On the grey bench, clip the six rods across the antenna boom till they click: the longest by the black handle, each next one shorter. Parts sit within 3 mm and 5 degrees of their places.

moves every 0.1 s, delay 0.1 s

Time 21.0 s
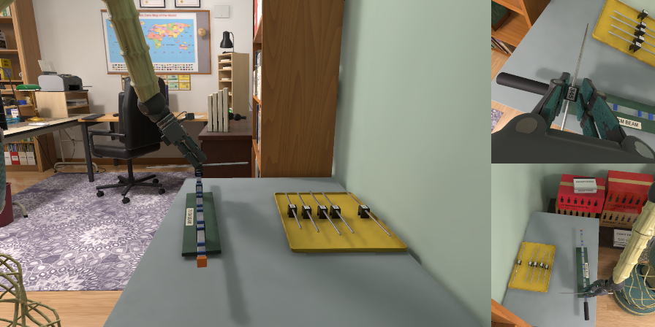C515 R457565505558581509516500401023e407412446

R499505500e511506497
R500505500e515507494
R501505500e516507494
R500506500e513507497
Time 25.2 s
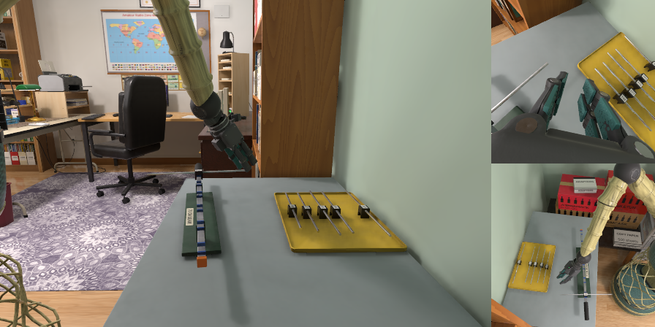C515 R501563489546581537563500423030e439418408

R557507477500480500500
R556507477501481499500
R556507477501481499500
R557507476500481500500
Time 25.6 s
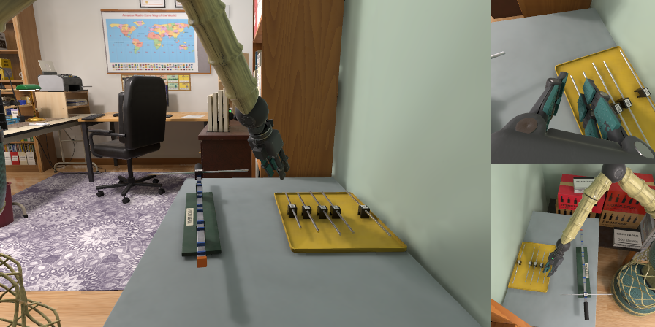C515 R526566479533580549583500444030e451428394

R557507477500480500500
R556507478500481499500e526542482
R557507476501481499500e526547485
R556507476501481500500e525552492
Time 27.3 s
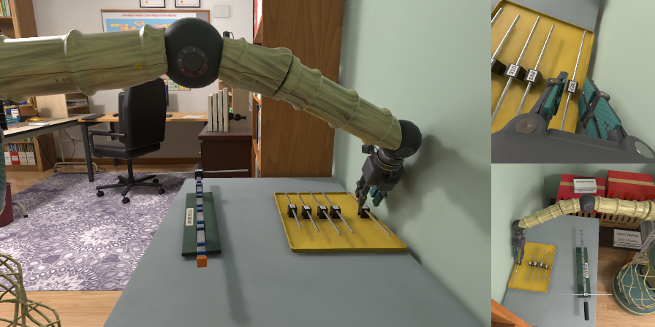C515 R584578455499580560600500503030e476490390

R500502503
R500507507
R500511510499500501500
R499512509
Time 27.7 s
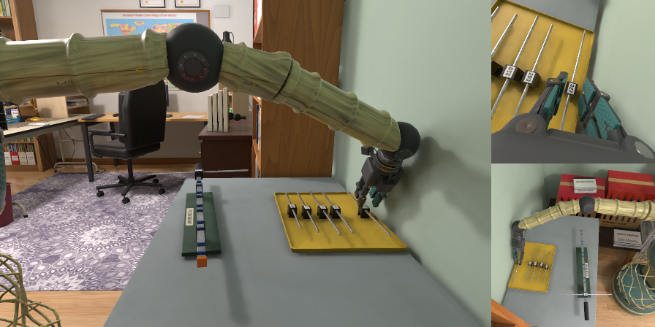C515 R584580457498580560600500503030e476492392

R500509507
R499505504
R499502503
hold
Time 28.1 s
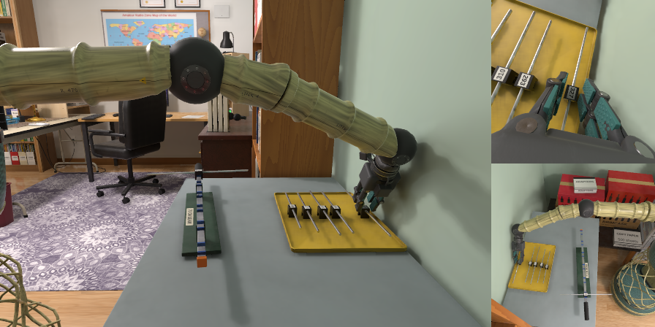C515 R584584460498581559600501503030e476497395

R499500501500500499470
hold
R500499500
hold
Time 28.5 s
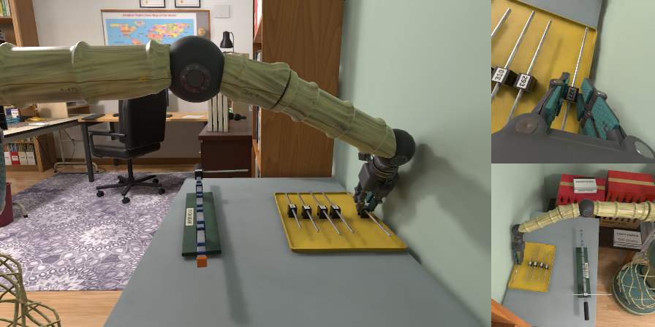C515 R584584460498581559600500503023e476497395

hold
R499497501
R499494501
R497484501500501500500
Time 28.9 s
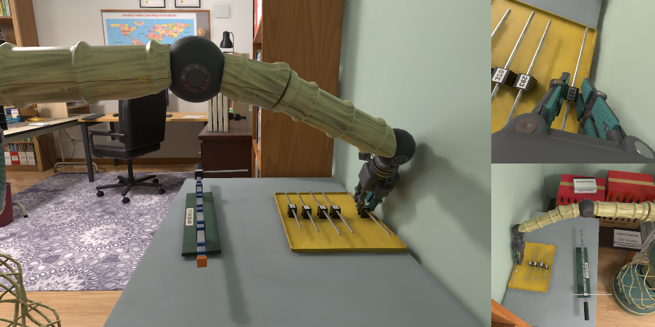C515 R584584460498581559600500503023e476497395

R493475501500502500500
R484468502500504500500e496451484
R475467505500507501500e490440479
R468468506500509500500
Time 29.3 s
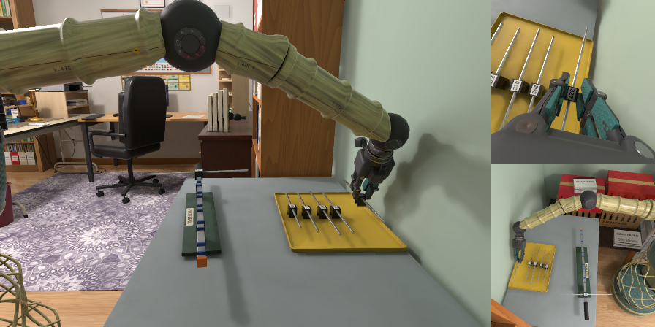C515 R580573461502580560600500498023e475483391

R462471507500510500500
R457472508500512501500
R450478510499515501500
R443485512499519501500
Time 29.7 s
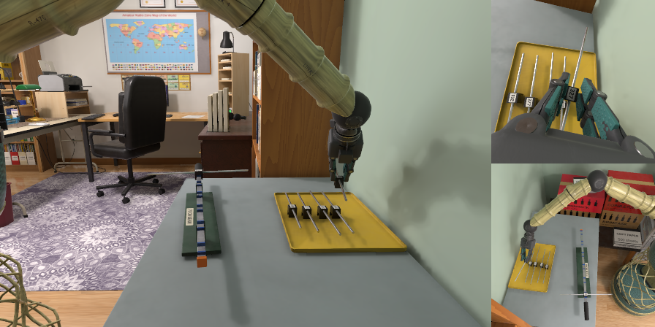C515 R565563464511580559599499483023e467455383

R438493512500521501500
R436497511500523501500
R436500511500523501500
R436500512499523501500
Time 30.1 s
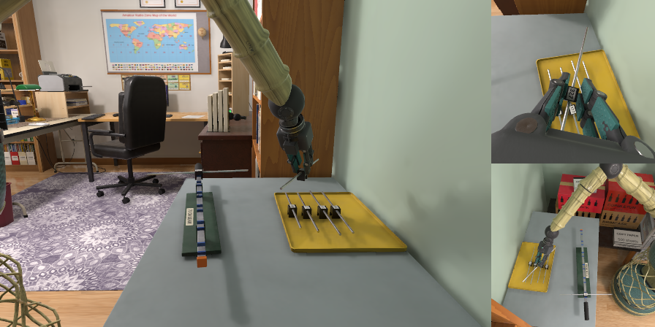C515 R536558469531580552586500449023e454431383

R435500512499523501500
R436499512499523500500
R435500513500524500500e468474538
R436500512500523501500e466477546
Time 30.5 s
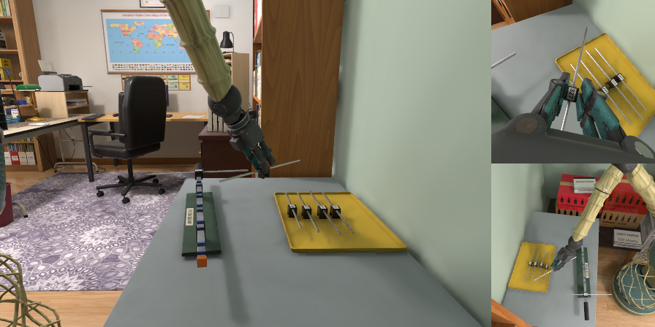C515 R508559473547580537563500422023e442417392

R436500513500523501500e463479550
R436500514500523501500e460482554
R439503513499521501500e460487553
R443505512499518501500e464492548
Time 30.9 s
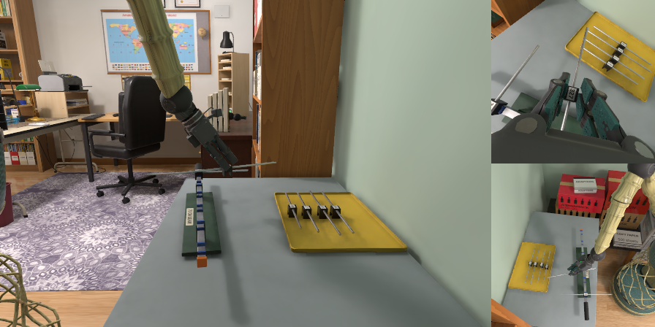C515 R480559477556580520532500405023e426408411

R454509510500513500500e475499537
R467512509500506500500
R481512506500502501500
R491508504
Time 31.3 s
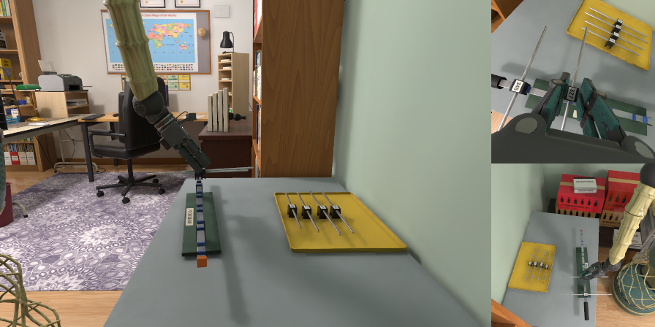C515 R462563480559580510517499401023e416406426

R496504503
hold
hold
R500500500
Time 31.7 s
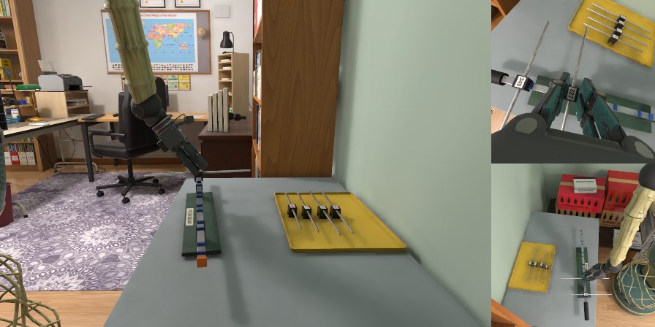C515 R461564481559580510516500401023e416408428

R500500500
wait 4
R500500499
hold
hold
R500500500
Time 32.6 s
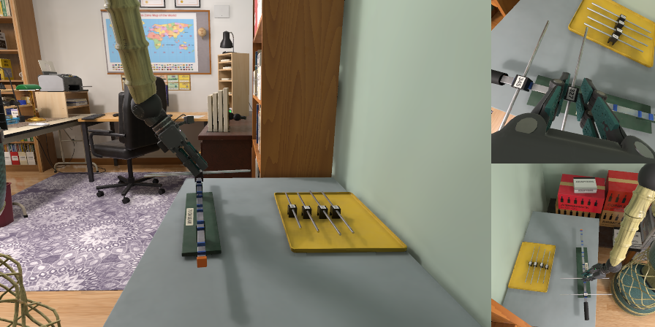C515 R461564480559580510516500401023e416408428

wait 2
R500502501
R499504501
R499505501
R500505500
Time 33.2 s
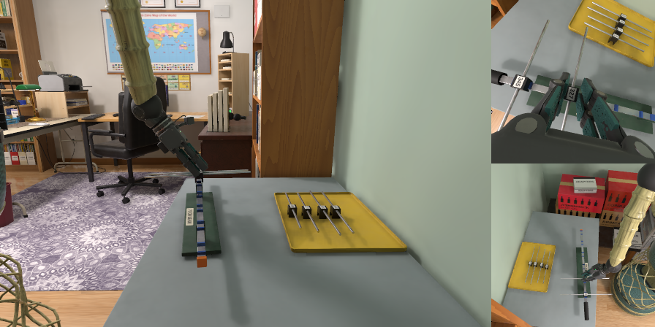C515 R461565480559581510516500401023e417409429

R500505500
R500506500
R499506501
R499505500
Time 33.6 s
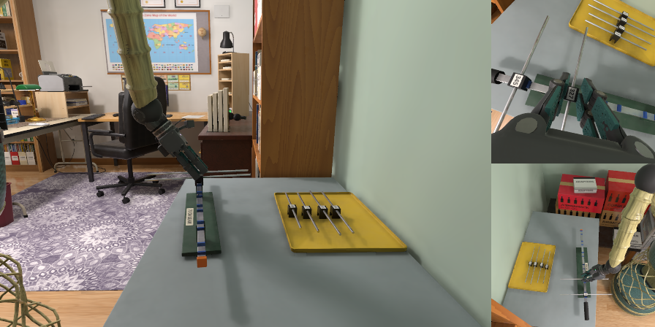C515 R461568480559580510516500401023e419411429

R500505500
R500505500
R500505500
R500506500
